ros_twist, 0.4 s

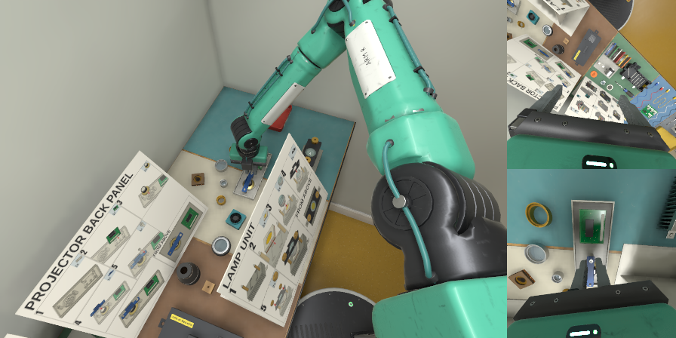R 302 -607 51, 0 0 -100, -97 23 0, 17. L 550 -82 474, 0 0 -100, 0 100 0, 110. Base. Camera 286 -143 853, 1 -50 -86, -99 8 -6

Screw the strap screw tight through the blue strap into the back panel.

right_twist: {linear: {x: 0.000, y: -0.002, z: -0.020}, angular: {x: 0.00, y: 0.01, z: 0.41}}
right_gripper: {position: 0.017}
left_twist: {linear: {x: 0.000, y: 0.000, z: 0.000}, angular: {x: 0.00, y: 0.00, z: 0.00}}
left_gripper: {position: 0.110}
cmd_vel: {linear: {x: 0.000, y: 0.000}, angular: {z: 0.000}}
